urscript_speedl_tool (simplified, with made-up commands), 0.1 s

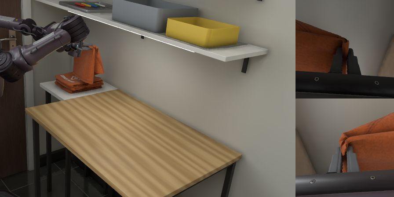R -267 432 1735, 63 17 76, -14 98 -11, 8. L -366 433 1863, 78 17 60, 13 -99 11, 8. Base. Camera 722, 4 37 93, 99 -10 0

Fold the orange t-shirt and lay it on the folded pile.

right: speedl(in_tool([-0.008, -0.001, -0.002, 0.00, 0.00, 0.00]), a=5)
right: rq_move(243)
left: speedl(in_tool([0.007, 0.000, -0.004, -0.02, 0.00, -0.02]), a=5)
left: rq_move(237)
set_base([0.010, 0.090, 0.29])
